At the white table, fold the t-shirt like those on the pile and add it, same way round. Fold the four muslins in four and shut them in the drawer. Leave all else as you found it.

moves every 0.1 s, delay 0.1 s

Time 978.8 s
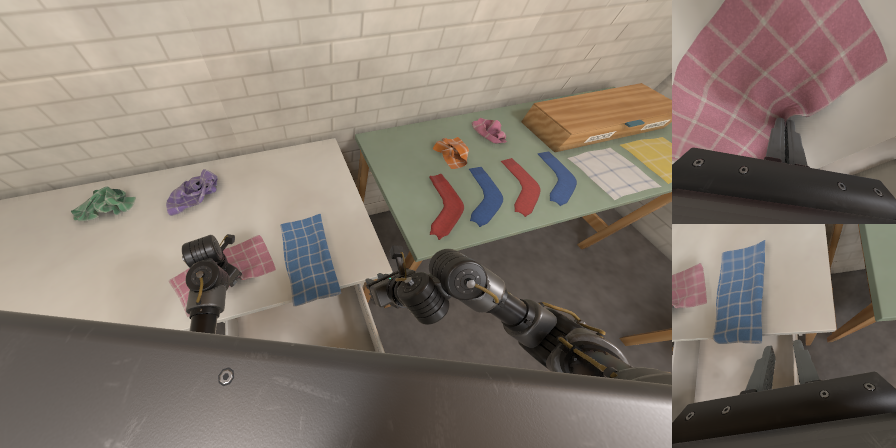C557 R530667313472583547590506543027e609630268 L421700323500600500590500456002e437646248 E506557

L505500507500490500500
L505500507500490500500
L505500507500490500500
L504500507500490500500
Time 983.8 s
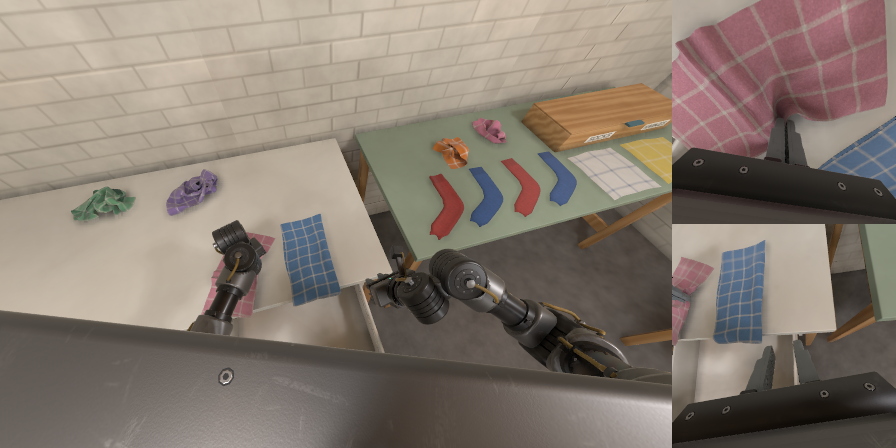C557 R530667313472583547590506543027e609630268 L436699333500600500572500569002e434645260 E506557

L501500500500508500500
L500500500500510500500
L500500500500511500500
L500500500500511500500
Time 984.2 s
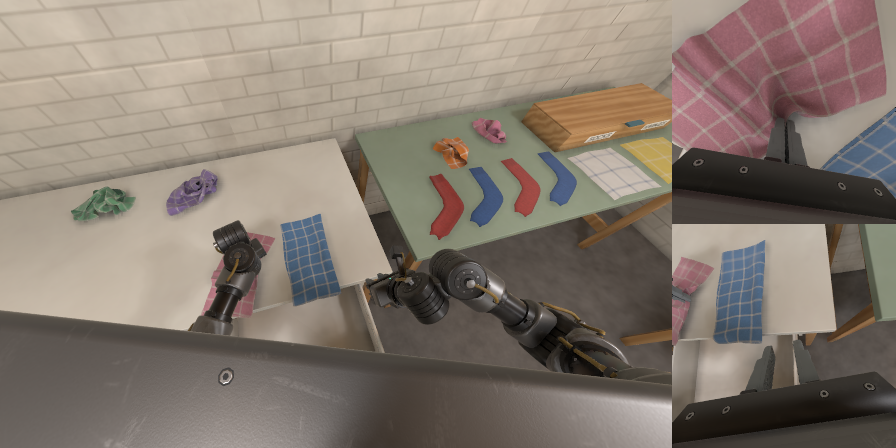C557 R530667313472583547590506543027e609630268 L436699333500600500581500558002e435645259 E506557

L501500500500511500500
L501500500500511500500
L501500500500511500500
L500500500500511500500
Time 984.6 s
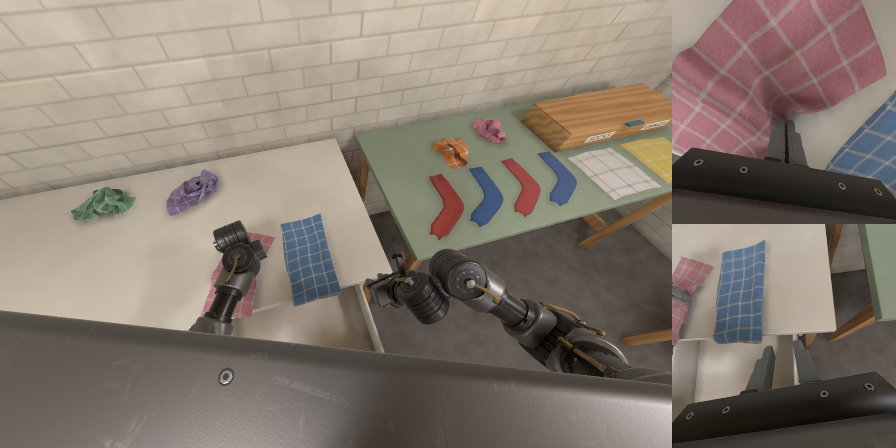C557 R530667313472583547590506543027e609630268 L437700333500600500589500545002e435645259 E506557

L500500500500511500500
L500500500500511500500
L501500500500511500500
L501499500500510500500
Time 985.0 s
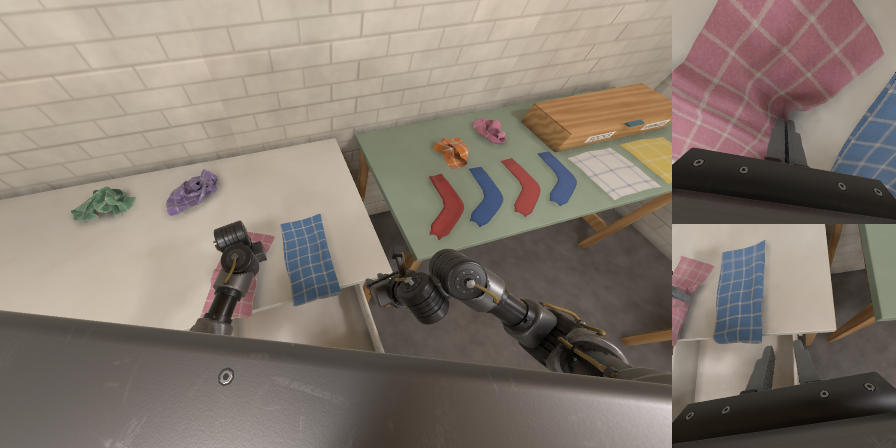C557 R530667313472583547590506543027e609630268 L437700333500600500596500530002e436645258 E506557

L501499500500509500500
L500500500500508500500
L500500500500506500500
L500500500500505500500
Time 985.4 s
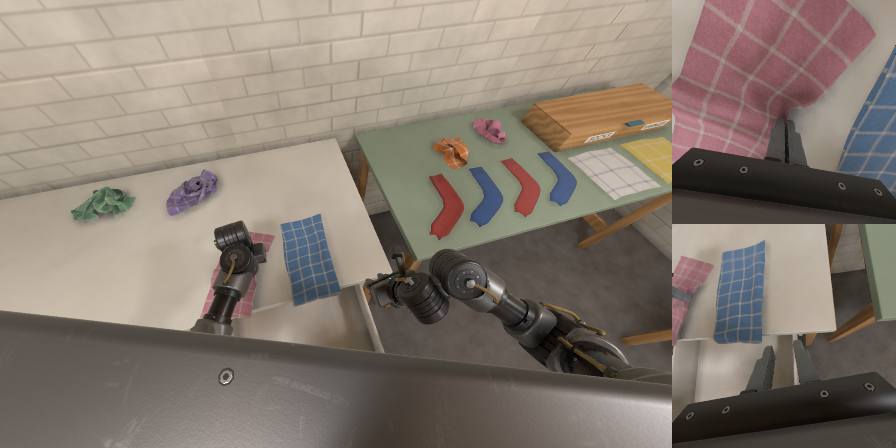C557 R530667313472583547590506543027e609630268 L437699333500600500598500517002e436645258 E506557

L500500500500504500512
L500500500500503500500
L501500500
L502499500
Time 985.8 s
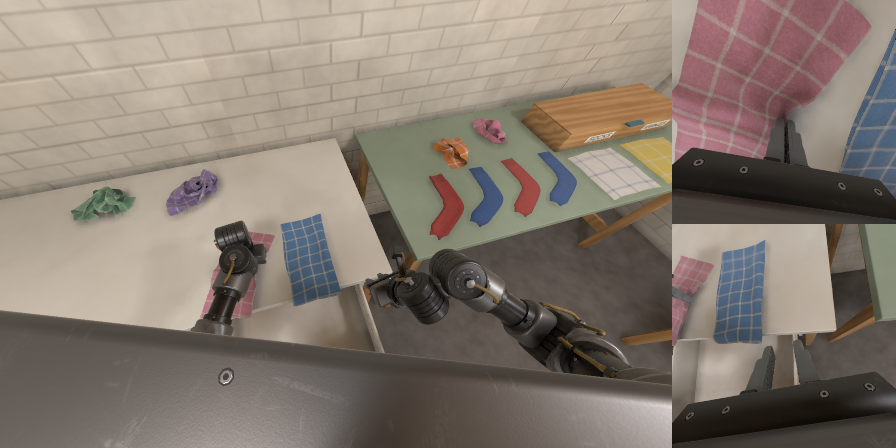C557 R530667313472583547590506543027e609630268 L437699333500600500599500512014e436645258 E506557

L503499500
L503498501
L504497501
L505493501
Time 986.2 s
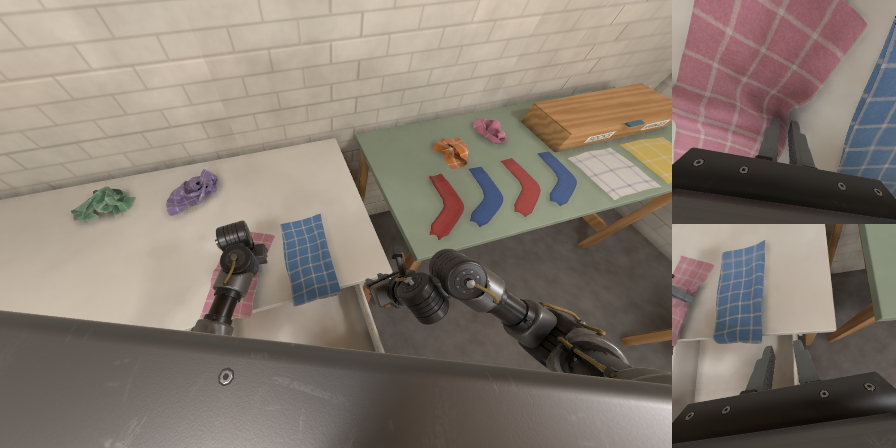C557 R530667313472583547590506543027e609630268 L438699333500600500599500512014e436645258 E506557

L506489500
L504491500
Le501501498
Le507501496
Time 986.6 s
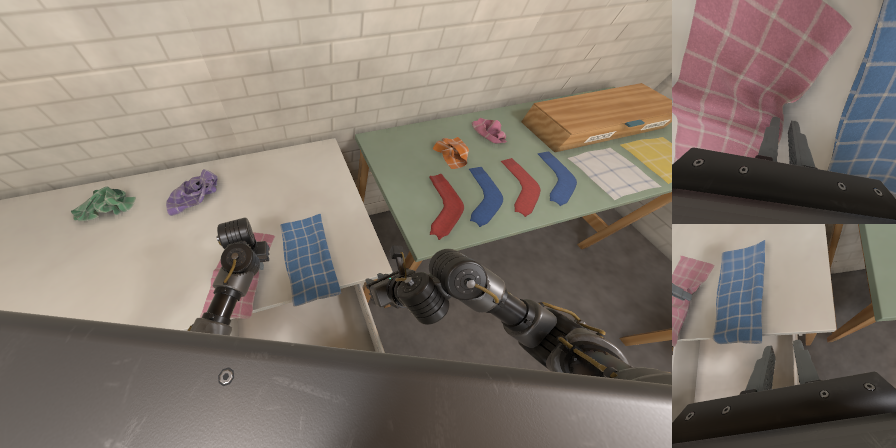C557 R530667313472583547590506543027e609630268 L440696334500600500599500512014e434645258 E506557

Le509501495
hold
L501496499e506501496
L501487498502502501500e502501494
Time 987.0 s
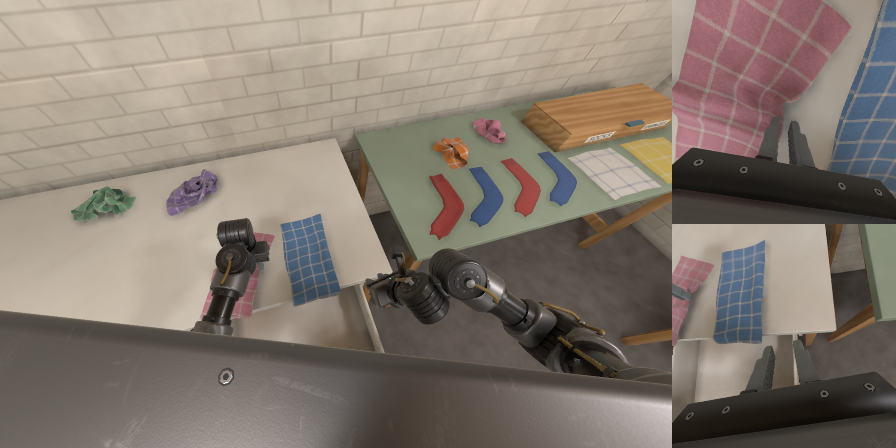C557 R530667313472583547590506543027e609630268 L440696334500600499599500512014e437645257 E506557

L502483497e500501494
L502489498e501500497
L501496499500501500500e506500499
L500497499501502500504e506500497
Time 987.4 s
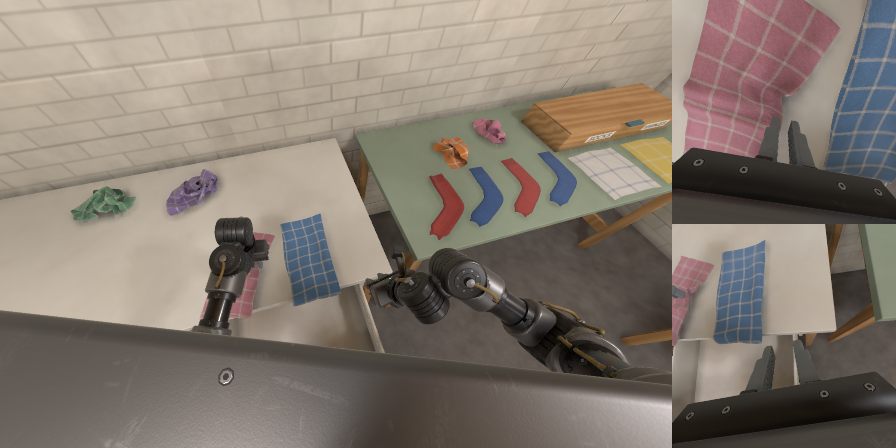C557 R530667313472583547590506543027e609630269 L441690333499600501599501511014e438646255 E506557

L499488495504505502500e499501488
L498481491507507503500e494501482
L498485493505506502500e499501486
Le507500495
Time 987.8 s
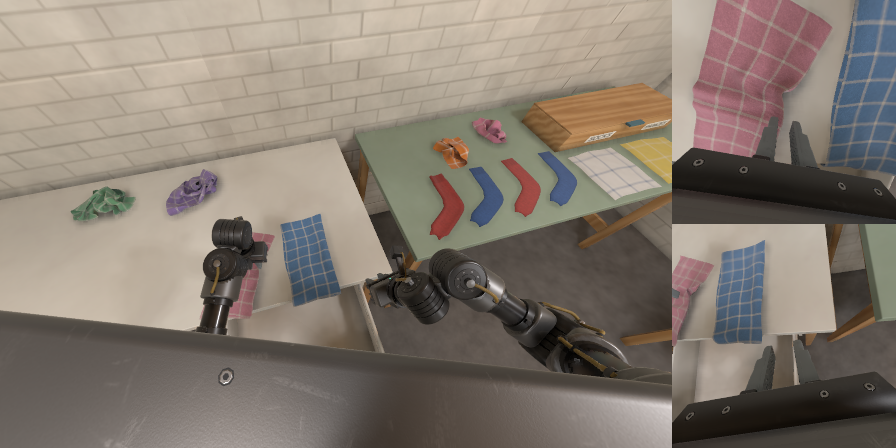C557 R530667313472583547590506543027e609630268 L440685330496600508600503503018e438646249 E506557

L500499500501501500504e510500498
L498492494504503502500e504501488
L495481486507508503503e498501476
L492476480509511504500e495499469
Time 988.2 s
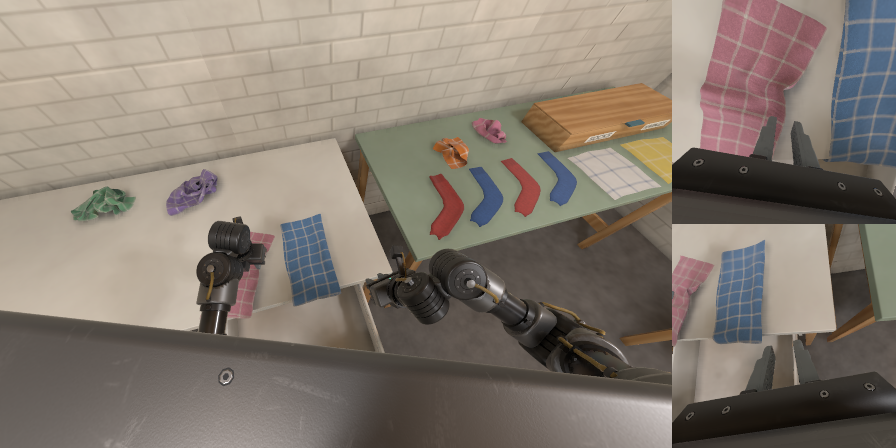C557 R530667313472584547590506543027e609630268 L440683329496599511600504500022e440646247 E506557

L492477478509511504500
L493481479509511505500
L493483481508511505504
L492485481507511506500
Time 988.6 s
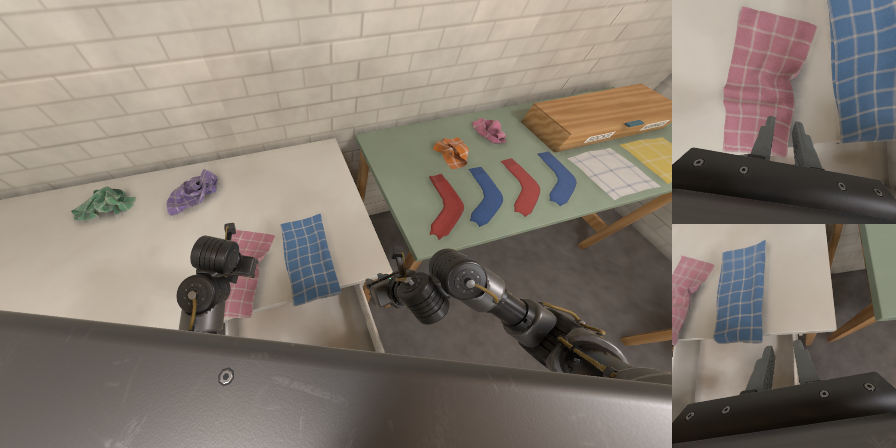C557 R530667313472583547590506543027e609630269 L437673320492596526598513484029e437645231 E506557

L491485480507511507500
L490486478507511507500
L490488478507511506504
L490490479507511506500
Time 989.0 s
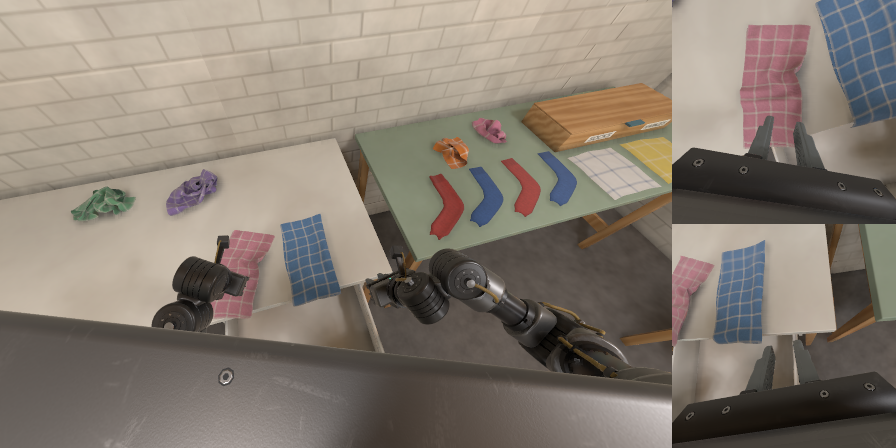C557 R530667313472583547590506543027e609630268 L433667311488592538592524470033e428641216 E506557

L490491481506510506500
L492493484505508505500e486487474
L494496488504506504500e494490480
L497499493502504502500e498494489
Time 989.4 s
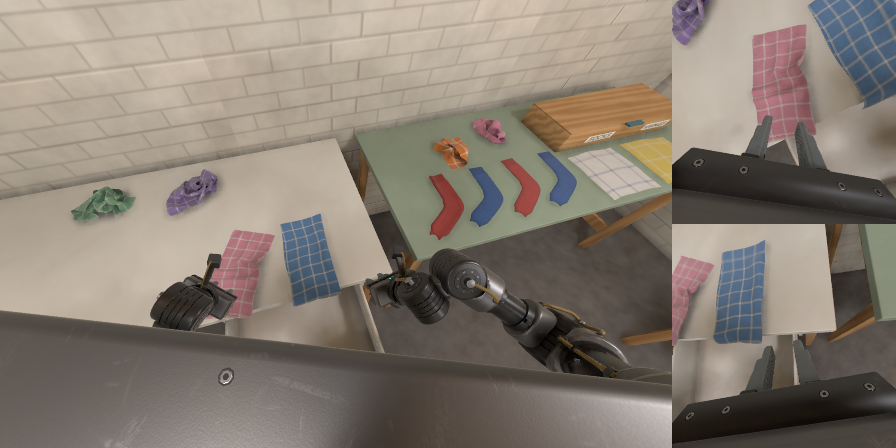C557 R530667313472583547590506543027e609630269 L430664304487588546586533461033e422636207 E506557

hold
hold
L500500500
hold
